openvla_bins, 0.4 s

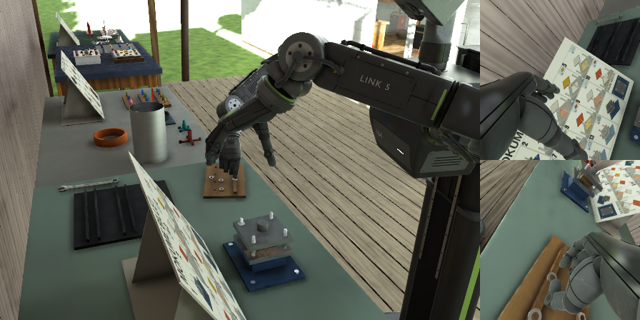R -15 46 1296, 0 91 42, 2 42 -91, 11, tips 14 22 90, 14 56 92, 5 36 62, -8 34 55, -18 33 50. L 4 -3 731, 0 91 42, 98 8 -18, 81, tips 13 10 103, 18 -89 104, 3 -90 105, -11 -90 102, -24 -88 86. Base. Camera 619, 0 -91 -42

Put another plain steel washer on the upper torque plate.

128 134 130 128 128 128 38 128 128 128 128 128 128 128 128 128 128 128 128 128 128 128 128 128 128 128 128 128 255 128 128 128 128 128 128 128 128 128 128 128 128 128 128 128 128 128 128
